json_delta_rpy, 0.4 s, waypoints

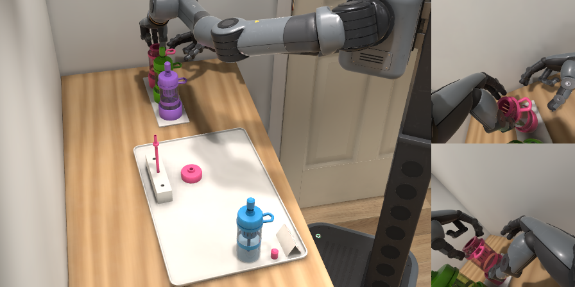R 676 -99 99, 51 82 -25, 85 -52 0, 76, tips 17 1 124, 28 93 125, 6 93 125, -13 40 67. L 721 -29 148, 0 0 -100, -77 64 0, 52, tips 17 -12 124, 27 -80 125, 6 -81 125, -13 -41 65. Camera -85 1511 1183, 28 -72 -64, -93 -37 0

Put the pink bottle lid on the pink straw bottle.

{"right": {"position": {"x": 7.4, "y": 11.3, "z": -2.1}, "grip": 0.80, "thumb": {"thumb_x": 0.1, "thumb_y": 0.0, "thumb_z": 0.0}, "index": {"index_x": 0.4, "index_y": 0.1, "index_z": 0.0}, "middle": {"middle_x": 0.0, "middle_y": 0.2, "middle_z": 0.0}, "ring": {"ring_x": -0.2, "ring_y": 0.0, "ring_z": 0.1}}, "left": {"position": {"x": 0.1, "y": -0.2, "z": 16.9}, "thumb": {"thumb_x": 0.1, "thumb_y": 0.4, "thumb_z": 0.0}, "index": {"index_x": -0.4, "index_y": -0.3, "index_z": 0.0}, "middle": {"middle_x": 0.0, "middle_y": -0.2, "middle_z": 0.0}, "ring": {"ring_x": 0.0, "ring_y": 0.0, "ring_z": 1.3}}}
